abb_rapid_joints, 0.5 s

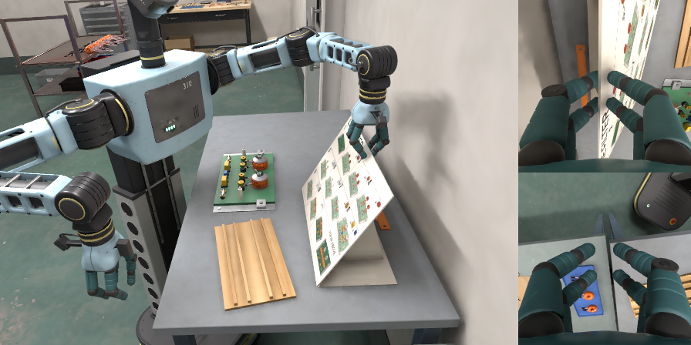R joints 96 108 -99 133 -93 89 87, 301 -401 151, 0 0 -100, -46 89 0, 19, tips 19 -18 131, 19 17 131, -19 18 131, -19 -18 131. L joints 107 25 -103 61 -74 93 -110, 585 174 259, -1 0 -100, -82 -58 1, 2, tips 19 10 130, 19 -8 131, -19 -9 131, -19 9 131. Torso joints 751. Base. Camera 847 -637 713, -51 68 -53, 82 57 -6
T_ROB_R: MoveAbsJ [96.1,108.2,-98.8,133.2,-93.3,89.0,87.5], vmax, fine, tool0;
T_ROB_R: g_MoveTo 19.1;
T_ROB_R: Set_thumb [18.7,-17.9,130.9];
T_ROB_R: Set_index [18.6,17.4,130.9];
T_ROB_R: Set_middle [-18.6,18.2,131.2];
T_ROB_R: Set_ring [-18.6,-17.8,130.9];
T_ROB_L: MoveAbsJ [107.1,25.0,-102.9,61.5,-73.7,92.8,-109.6], vmax, fine, tool0;
T_ROB_L: g_MoveTo 2.1;
T_ROB_L: Set_thumb [18.6,10.3,130.1];
T_ROB_L: Set_index [18.6,-7.9,130.7];
T_ROB_L: Set_middle [-18.6,-8.6,130.8];
T_ROB_L: Set_ring [-18.6,9.4,130.9];
Set_torso [750.6];
Set_base [0.0,0.0,0.0];

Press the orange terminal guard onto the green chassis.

T_ROB_R: Set_thumb [18.7,-17.3,130.6];
T_ROB_R: Set_index [18.6,17.6,131.1];
T_ROB_R: Set_middle [-18.6,17.3,130.8];
T_ROB_R: Set_ring [-18.6,-17.5,131.1];
T_ROB_L: MoveAbsJ [106.3,17.4,-102.1,56.5,-73.2,92.7,-101.7], vmax, fine, tool0;
T_ROB_L: g_MoveTo 0.0;
T_ROB_L: Set_thumb [18.6,9.2,129.7];
T_ROB_L: Set_index [18.6,-3.8,128.9];
T_ROB_L: Set_middle [-18.6,-3.8,128.8];
T_ROB_L: Set_ring [-18.6,4.3,128.9];
Set_base [-0.1,0.1,0.0];
